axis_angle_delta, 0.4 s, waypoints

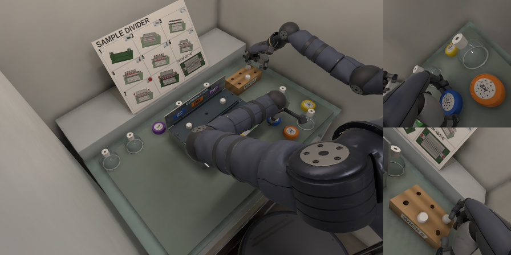R 694 -178 85, -2 0 -100, 92 39 -1, 23, tips 17 20 106, 17 74 107, 7 43 74, -10 40 66, -21 39 59. L 449 -99 29, 13 6 -99, -39 92 0, 49, tips 15 -14 124, 24 -77 125, 7 -78 125, -10 -40 61, -21 -39 56. Base. Camera 18 456 836, 55 -24 -80, -48 -88 -6

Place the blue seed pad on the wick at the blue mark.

right position: 3.3 0.9 -0.8; rotation: 0.15 -0.99 0.07 1.1; thumb: 0.0 0.0 0.0; index: 0.0 -0.1 0.0; middle: 0.0 0.1 -0.1; ring: 0.0 0.0 0.0; little: 0.0 0.0 0.0
left position: 0.1 0.4 4.4; rotation: -0.71 0.36 -0.61 0.1; gripper: 3.4; thumb: 0.1 -1.2 -0.1; index: -0.1 0.6 -0.1; middle: 0.0 0.7 -0.2; ring: 0.0 0.0 -0.3; little: 0.0 0.0 -0.2
base: 0.0 0.0 0.0
